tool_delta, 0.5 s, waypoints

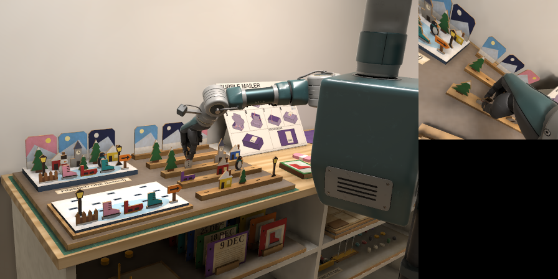R -41 401 1256, 0 100 0, -56 0 83, 0, tips 15 36 124, 16 57 125, 7 44 74, -10 40 66, -21 39 60. Base. Camera 1280, 2 27 96, 100 -6 0

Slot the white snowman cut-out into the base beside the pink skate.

R500500502500501499500t501507498i501492498m500500499r500500499l500500499 B500499499
